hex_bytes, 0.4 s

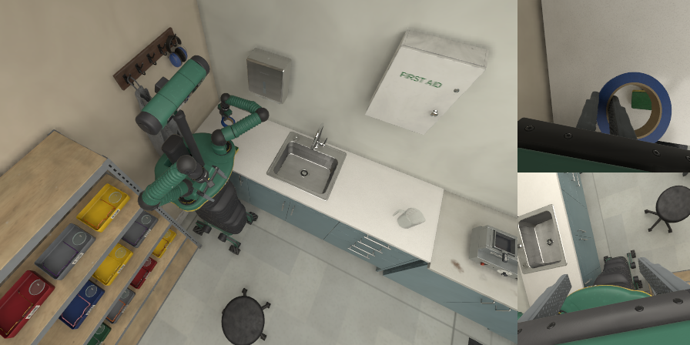R -215 1018 476, 27 96 8, -45 20 -87, 110. L -305 1468 1299, -19 97 16, 73 25 -64, 18. Base. Camera 2669, -2 88 48, 100 2 0

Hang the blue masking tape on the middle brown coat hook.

8008008008008008000006A95B63DF8EA6CEAE9FFB800800800
